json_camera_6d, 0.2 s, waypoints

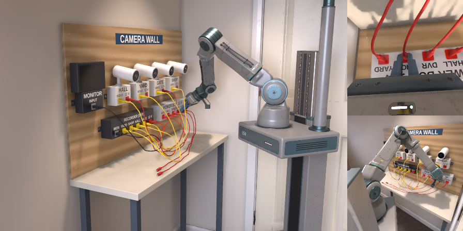R 49 -31 2154, -66 60 45, -45 16 -88, 11. Base. Camera 542, 0 -98 -19
{"arm": {"position": [0.049, -0.031, 2.154], "rotation": [0.600, 0.783, -0.165, -0.454, 0.164, -0.875], "gripper": 0.011}, "base": [0.000, 0.000, 0.000]}

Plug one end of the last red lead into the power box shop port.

{"arm": {"position": [0.036, -0.033, 2.159], "rotation": [0.597, 0.786, -0.162, -0.455, 0.165, -0.875], "gripper": 0.000}, "base": [0.000, 0.000, 0.000]}
